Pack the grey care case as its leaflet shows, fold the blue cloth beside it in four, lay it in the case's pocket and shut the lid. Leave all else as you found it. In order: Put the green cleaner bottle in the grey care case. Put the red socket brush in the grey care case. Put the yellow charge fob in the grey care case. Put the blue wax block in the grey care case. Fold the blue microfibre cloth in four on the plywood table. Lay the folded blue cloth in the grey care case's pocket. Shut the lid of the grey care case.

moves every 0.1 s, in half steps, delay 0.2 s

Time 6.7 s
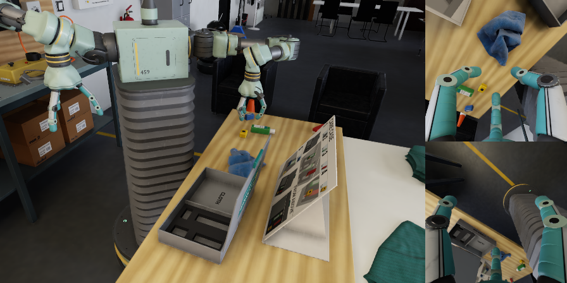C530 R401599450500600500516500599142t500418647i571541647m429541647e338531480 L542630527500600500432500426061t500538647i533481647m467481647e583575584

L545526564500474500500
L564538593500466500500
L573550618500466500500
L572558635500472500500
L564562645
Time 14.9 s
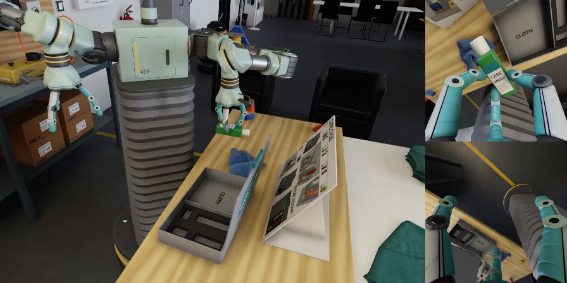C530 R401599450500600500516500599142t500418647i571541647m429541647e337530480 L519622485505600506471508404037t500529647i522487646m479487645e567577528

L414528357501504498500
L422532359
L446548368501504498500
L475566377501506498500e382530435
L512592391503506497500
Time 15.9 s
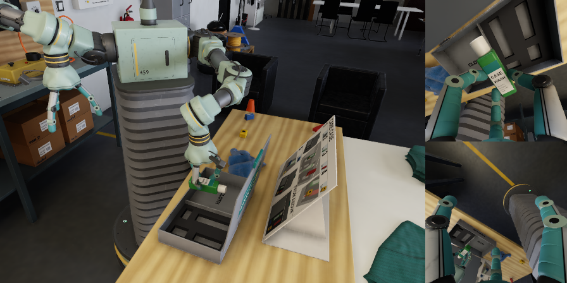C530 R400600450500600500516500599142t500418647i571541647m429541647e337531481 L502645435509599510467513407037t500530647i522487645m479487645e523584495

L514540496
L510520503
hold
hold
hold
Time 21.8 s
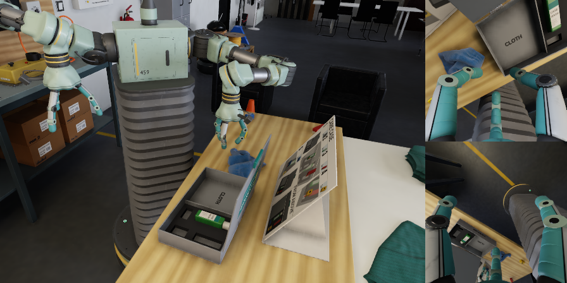C530 R400600450500600500516500599142t500418647i571541647m429541647e337531481 L521633484500600496466496406055t500536647i530482646m469482647e571585535

L615496617
L621502617502498499500
L622504615
L622504615502498499500
L622504613
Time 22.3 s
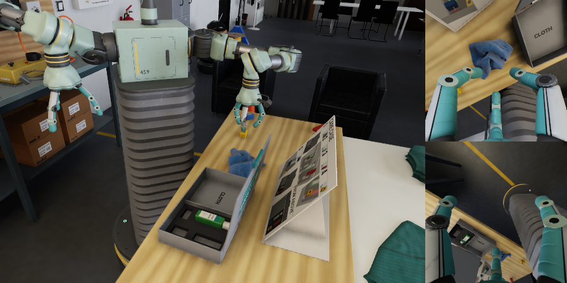C530 R401600450500600500516500599142t500418647i571541647m429541647e337531480 L540630508499600497467497406055t500536647i530482646m469482647e582581565

L622504613
L622506613
L622508613
L623516611502498499500
L622524608
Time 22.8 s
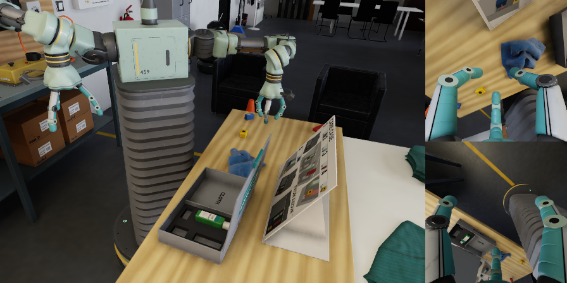C530 R401599450500600500516500599142t500418647i571541647m429541647e337531480 L565631529499600498467498406055t500536647i530482646m469482647e582575599

L622532606
L620538606e469480568
L621542604e476490551
L621544604
L621544604
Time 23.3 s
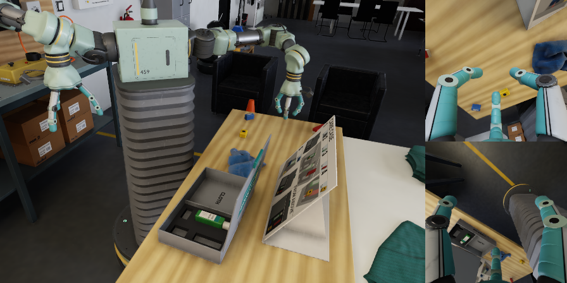C530 R401599450500600500516500599142t500418647i571541647m429541647e338531480 L589636550499600499468499405055t500536647i530482646m469482647e575569619

L621546604
L621546604502500499500
L621546604
L621544602
L619544603
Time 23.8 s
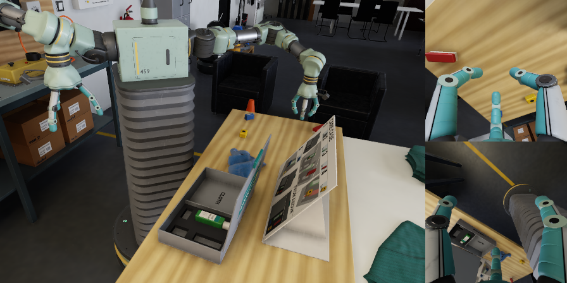C530 R401599450500600500516500599142t500418647i571541647m429541647e338530480 L613646570499600499468499405055t500536647i530482646m469482647e572568624

L614542598
L607538593
L589530577501498496500
L569522561
L543512538
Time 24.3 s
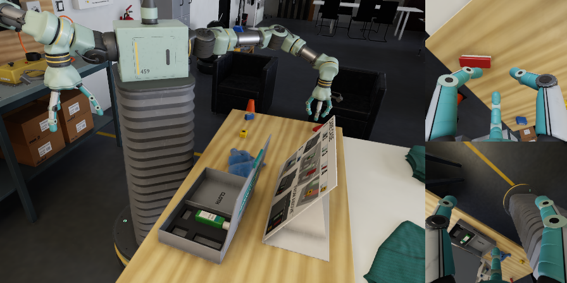C530 R401599450500600500516500599142t500418647i571541647m429541647e338530480 L636655588498600500468499405055t500536647i530482646m469482647e576572616

hold
hold
L501496504
hold
hold
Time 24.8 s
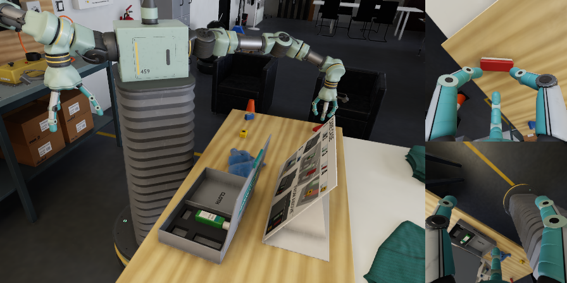C530 R401599450500600500516500599142t500418647i571541647m429541647e337530480 L645659596500600500469500405055t500536647i530482646m469482647e579577607

L499512498500504500500
L500528494500506500500
L501548490500510500500
L503560490500510500500
L502562492
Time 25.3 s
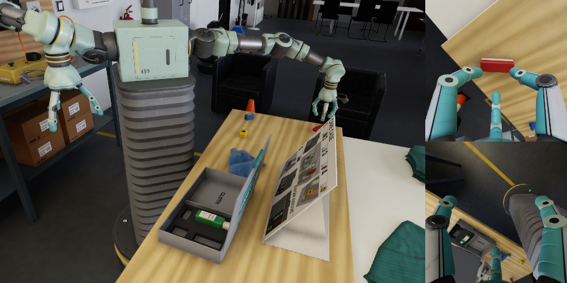C530 R401599450500600500516500599142t500418647i571541647m429541647e338530480 L645660596500600500468500405055t500536647i530482646m469482647e580578606

L501558496
L498546499
L496534501
hold
hold
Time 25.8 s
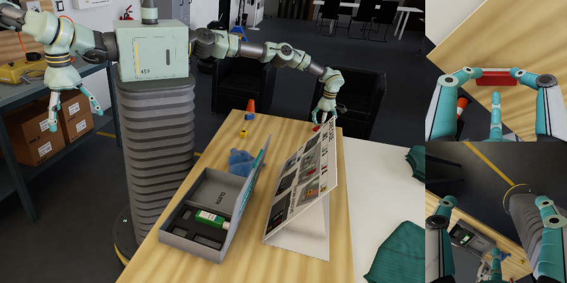C530 R401599450500600500516500599142t500418647i571541647m429541647e337530480 L646672594499600500464500407055t500536647i530482646m469482647e581587597

L498500501
hold
hold
hold
L496496501
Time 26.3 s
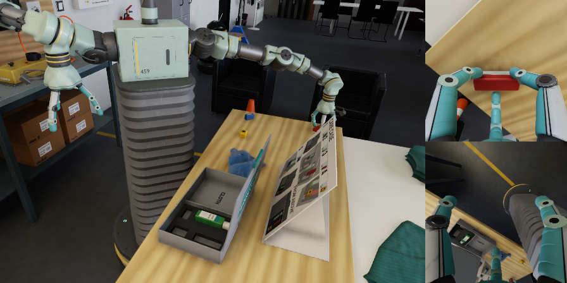C530 R401599450500600500516500599142t500418647i571541647m429541647e337530480 L646675594500600500464500407055t500536647i530482646m469482647e581590595

hold
hold
hold
Lt500496500i497502500m504502500
Lt500488500i490506500m510506500
Lt500488500m510506500
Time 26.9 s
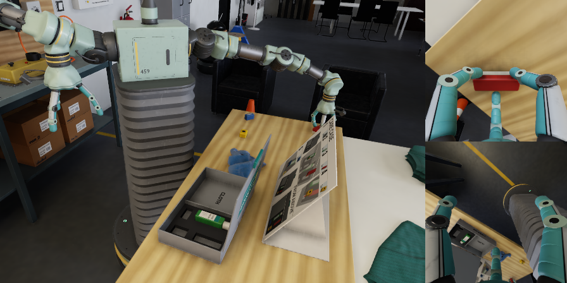C530 R401599450500600500516500599142t500418647i571541647m429541647e338530480 L646675594500600500464500407055t500536647i530482646m469482647e581590595

Lt500488500i490506500m510506500
Lt500499499i499501499m503502498
Lt500497497i496502497m507505496
Lt500493496i492503496m512507494
Li491503496
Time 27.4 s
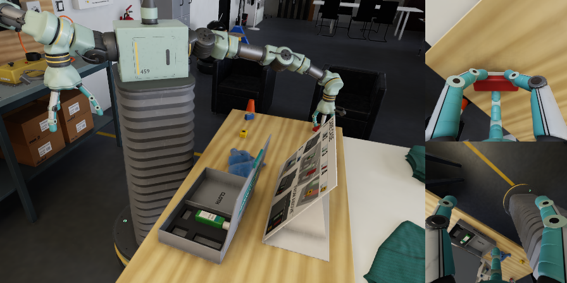C530 R401599450500600500516500599142t500418647i571541647m429541647e338530480 L646675594500600500464500407037t500525648i523487647m476486648e581590595

Lt500492497i490503497m512508495
Li491502497
hold
Lt500493498m511508495
hold
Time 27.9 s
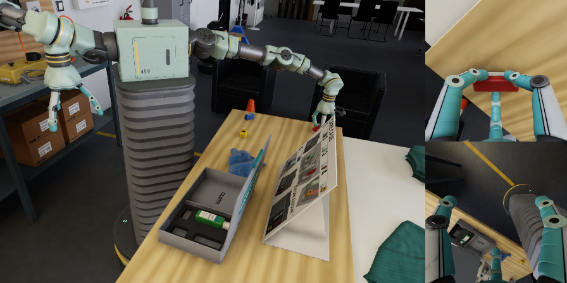C530 R401599450500600500516500599142t500418647i571541647m429541647e338530480 L646675594500600500464500407035t500524646i522488645m476486646e581590595

hold
hold
Li491501497
L496494501
hold
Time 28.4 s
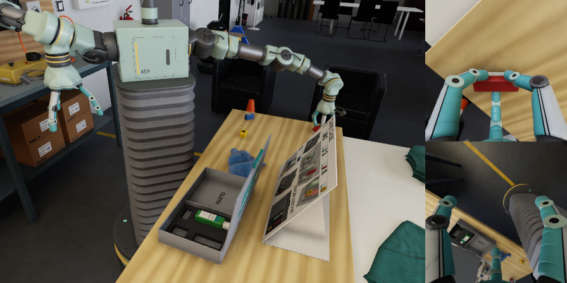C530 R401599450500600500516500599142t500418647i571541647m429541647e337530480 L646675594500600500464500407035t500524646i521488645m476486646e581590595

L496494501i492505497m512507496
hold
hold
hold
L496486501
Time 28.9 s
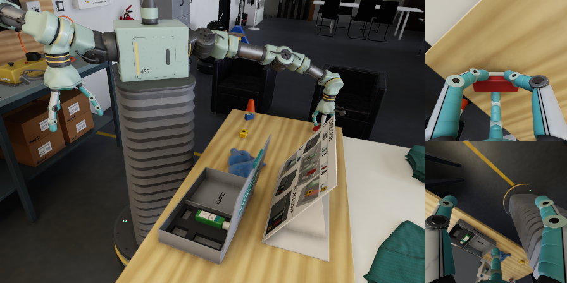C530 R401599450500600500516500599142t500418647i571541647m429541647e337530480 L646675594500600500464500407034t500524646i521489645m476486647e581590595

L496474501i492502497m511508495
L496446501
L496420501
L496390501
L496368501i492501497m511509495
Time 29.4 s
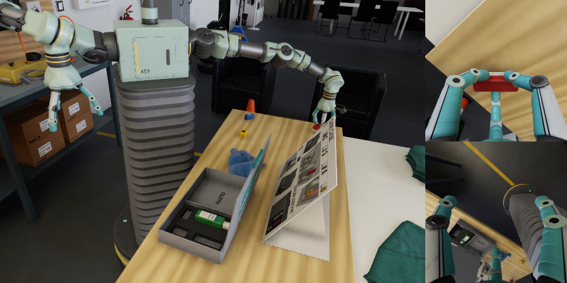C530 R401599450500600500516500599142t500418647i571541647m429541647e337530480 L646670594500600500464500407034t500524646i521490645m476486647e581586598

L498356501
L497358503
L497380503
L497410503
L497444503
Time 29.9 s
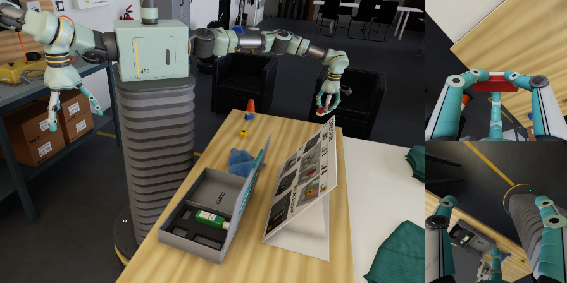C530 R401599450500600500516500599142t500418647i571541647m429541647e337530480 L646646594500600500464500407034t500524646i520489645m476486647e579574609

Lt500493497i492500498
hold
hold
Li493504497m512507495
hold
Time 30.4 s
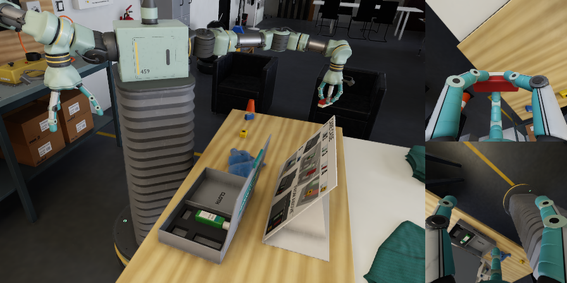C530 R401599450500600500516500599142t500418647i571541647m429541647e338530480 L646637594500600500464500407034t500524646i520489645m476486647e578572612

B500499501
B504495507
B510486519
B518476533
Li492501497m511508495 B525466545
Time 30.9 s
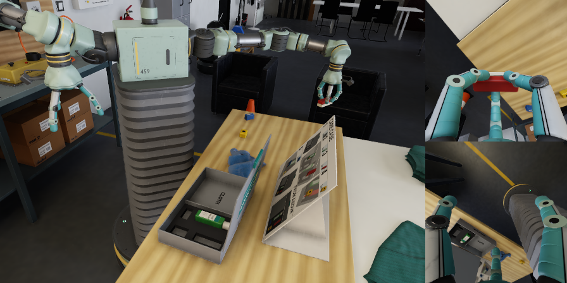C530 R402599449500600500515500599142t500418647i571541647m429541647e338530479 L645638596499600500465500406034t500524646i521490645m477485647e577572612

B531459555
L492492493501502498500 B536453564
B540449570
B541447573
B541448572
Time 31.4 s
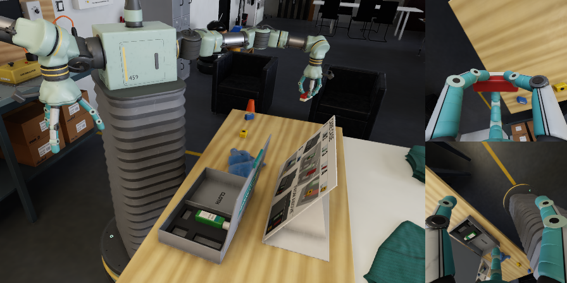C530 R412600421500600500496500600142t500418647i571541647m429541647e343531444 L623637612500600500483500401034t500524646i520490645m476485646e556572616

B539451569
B536455563
Lm511509496 B531460555
B524467544
B517477532
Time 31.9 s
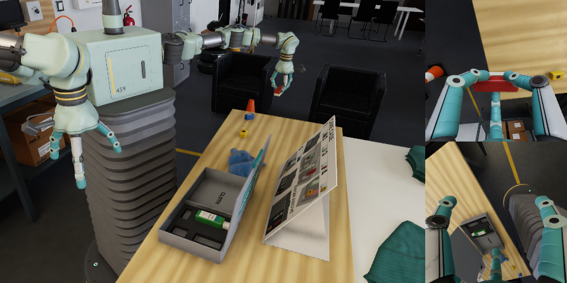C530 R435600390500600500471500596142t500418647i571541647m429541647e364530394 L592637627500600500507500400034t500524646i520490645m476485647e526572615

B509487518
hold
L501504509i493503498m512507495
hold
hold
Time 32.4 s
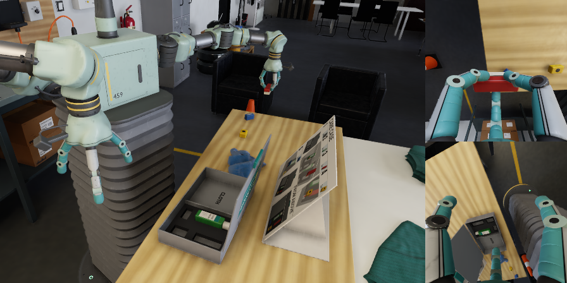C530 R444600382500600500464500593142t500418647i571541647m429541647e374530376 L581637631500600500515500401034t500524646i520490645m476486647e513572612

hold
hold
hold
hold
hold
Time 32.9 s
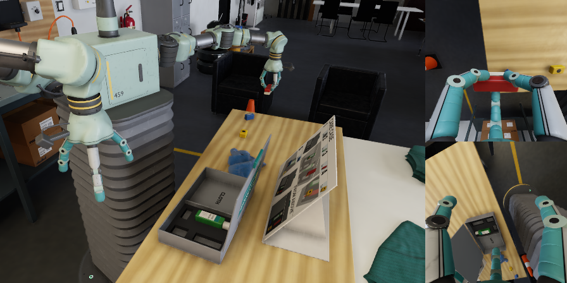C530 R444600382500600500464500593142t500418647i571541647m429541647e374531376 L582637631500600500515500401034t500524646i520490645m476485647e514572612

hold
Li492502497m511509495
hold
hold
hold
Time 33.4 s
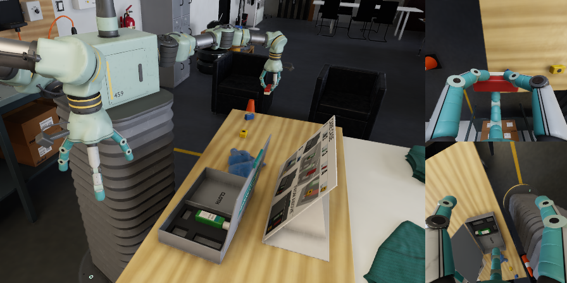C530 R444599383500600500464500593142t500418647i571541647m429541647e374530376 L581637632500600500515500401034t500524646i520490645m476486647e514572612

L491496483500504500500
L483496461500508500500
L469496424498516499500
L456496390498522499500
L446496362496528499500
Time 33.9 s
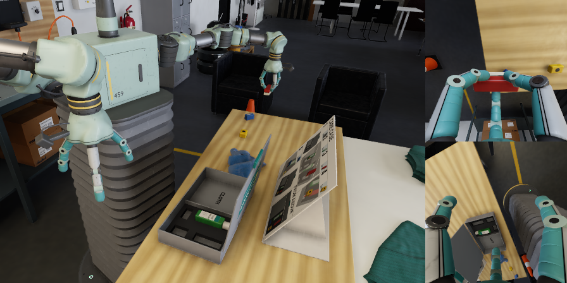C530 R444599383500600500464500593142t500418647i571541647m429541647e374530376 L581637628500600500513500401034t500524646i520490645m476486647e512571613

L440496346496530499500
L438496339494532500500e474498517
L438496335494534500500
L438496335494534500500
L437496336496534501500
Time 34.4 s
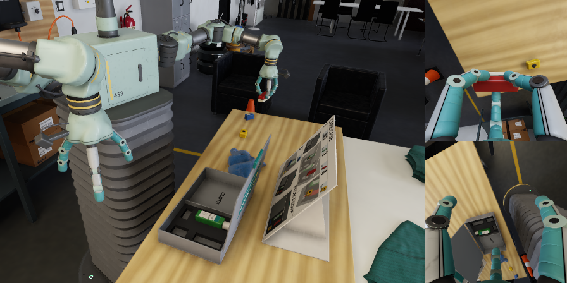C530 R444599382500600500464500593142t500418647i571541647m429541647e374530376 L571637602500600499495499400034t500524646i520490645m476486647e503568619

L437496336496534499500i491501497
L437496336496534499500
L435496338496532499500
L435496338496530499500i493503497m512507495
L432498339496526499500
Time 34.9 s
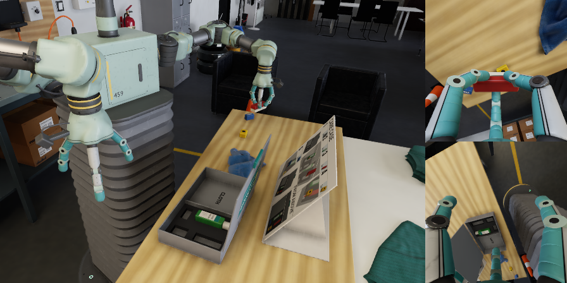C530 R444599383500600500464500593142t500418647i571541647m429541647e374530376 L560637570501600496472497404034t500524646i520489645m476486647e505569618

L431500341496524499500
L431500341496522499500
L430500340496520499500
L430500340496520499500e596534391
L430500340496520499500e596530379
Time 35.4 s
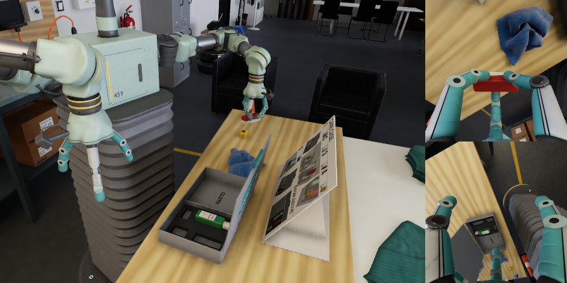C530 R444599382500600500464500593142t500418647i571541647m429541647e374530376 L547638538500600494456495410033t500524646i520490645m476485647e518573608

L431500343498520499500e594528357
L431498343498520499500
L429498342498522499500
L430500340496522499500
L430500340496522499500
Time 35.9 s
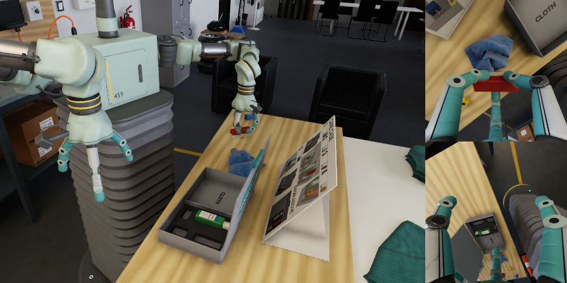C530 R444599382500600500464500593142t500418647i571541647m429541647e374531376 L534638507500600493444494417033t500524646i520490645m476485647e536579584

L433502342497522497500
L436508340497526497500
L442516340495532496500
L449524340495538496500i492501497m511508495
L455528340495542496500
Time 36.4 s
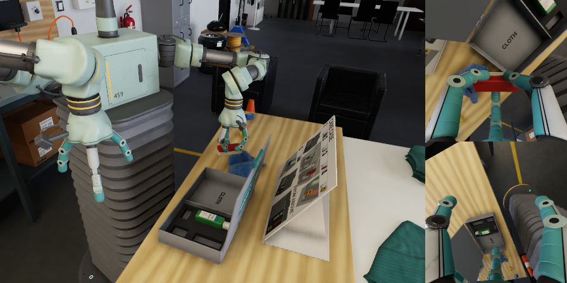C530 R444600382500600500464500593142t500418647i571541647m429541647e374530376 L522639476500600492432494427033t500524646i520490645m476485647e547584550

L457532338493544496500
L459534339494546494500
L459534339494546494500
L459534339494548494500e440518354
L461534340494548494500e430520359
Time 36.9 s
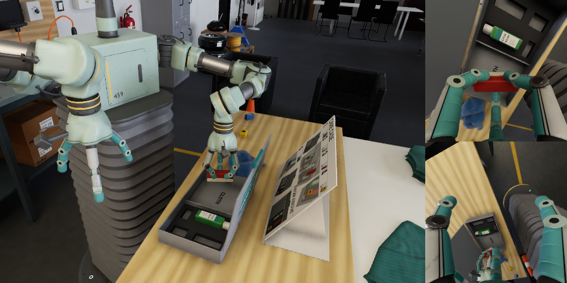C530 R444600382500600500464500593142t500418647i571541647m429541647e374530376 L513646444500599489414494449033t500524646i520490645m476486647e544587517

L462536344494546494500
L467542362494540494500
L472544387494534494500
L481544425
L489536459497514497500
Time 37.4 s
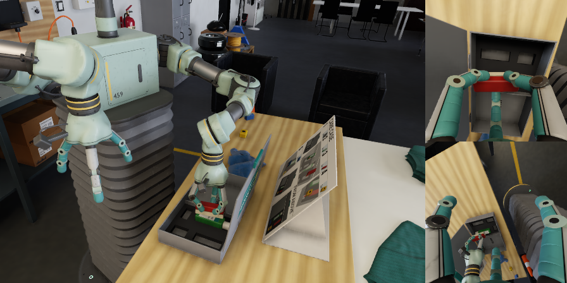C530 R444600382500600500464500593142t500418647i571541647m429541647e374530376 L506653413500599486403497478033t500524646i520490645m476486647e531590490

L496522484
hold
hold
hold
hold
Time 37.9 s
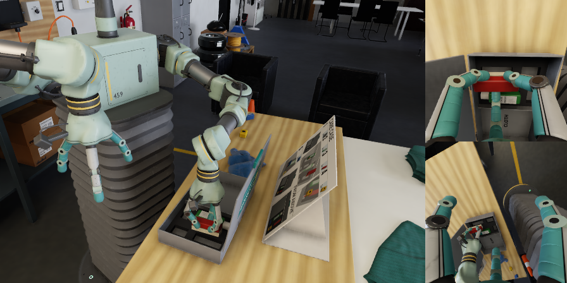C530 R444600382500600500464500593142t500418647i571541647m429541647e374530376 L504659405500599484401498486033t500524646i520490645m476486647e524593482

hold
hold
L501498504
L502498507
hold
hold
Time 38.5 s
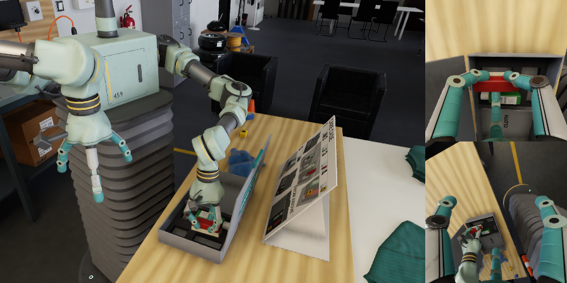C530 R444600382500600500464500593142t500418647i571541647m429541647e374530376 L504659405500599484401498486033t500524646i520490645m476486647e523593482

hold
hold
L501514502502500499500
L503530503505500497500
L503546503507500498500
L504548501507500496500
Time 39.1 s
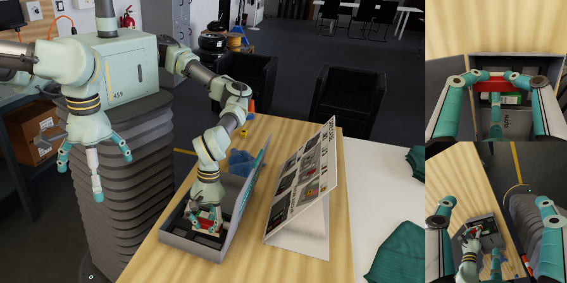C530 R444600382500600500464500593142t500418647i571541647m429541647e374530376 L505661405500599485401498486033t500524646i520490645m476486647e524593482

L501544502
L501536502
L501524504
hold
L498502508
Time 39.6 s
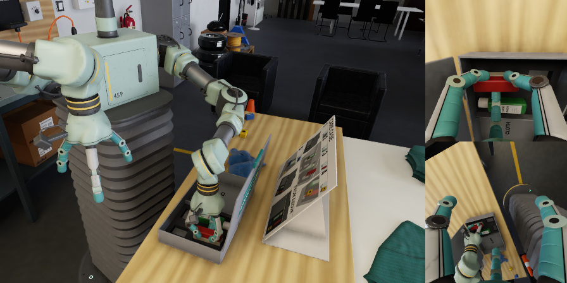C530 R444600382500600500464500593142t500418647i571541647m429541647e374530376 L505670405502599489401501486033t500524646i520490645m476486647e520597480

L495498509502500501500
L496500507508500500500
L498504501516500501500i493503497m512507495
L499506498523500501500
L499508496525500499500
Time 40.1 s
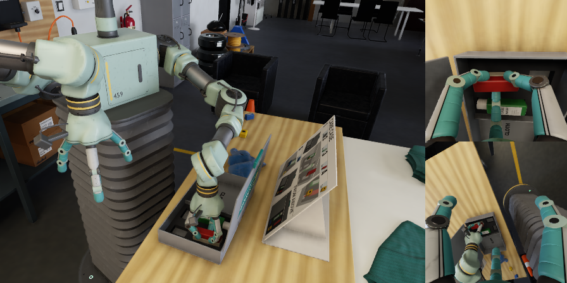C530 R444600382500600500464500593142t500418647i571541647m429541647e374530376 L505671406502600491401501486033t500524646i520490645m476486647e520598480

L501514498521500500500
L501518498
L502514501506500500500
hold
hold
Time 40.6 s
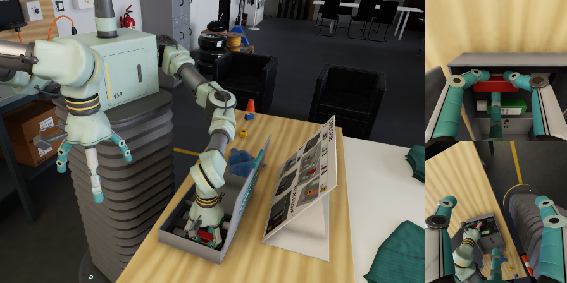C530 R444600382500600500464500593142t500418647i571541647m429541647e374530376 L505674405502600504401502486033t500523645i520490645m476486647e511597471

hold
hold
L499498504
hold
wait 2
Lt500495498i494501498m510506496
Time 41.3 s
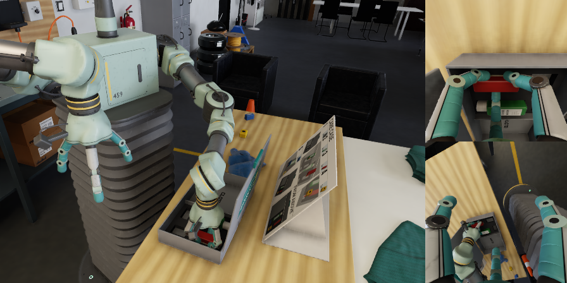C530 R444600382500600500464500593142t500418647i571541647m429541647e374530376 L505674405502600505401502486033t500523645i520491644m476486646e509597470

Lt500498499i498501499m504503498
L501500504t500501500i501500500m499500500
Lt500502500i502499500m499499500
Lt500503500i503498500m498499500
Lt500504500i503497500m497498500
Lt500508501i506495501m495497500
Lt500509501i506495501m497498500
Lt500509502i505496502
Lt500508502
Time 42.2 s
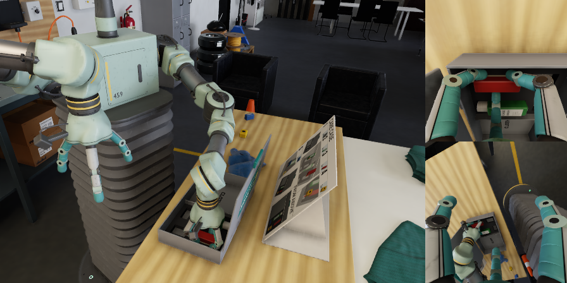C530 R444600382500600500464500593142t500418647i571541647m429541647e374530376 L505675405502600505401502486045t500529645i525487645m471483647e510597470

Li503497502
L498488501t500505501
L497474503i503497501
L500456513500498500500t500501501
L504440526500496500500t500497500i501500500
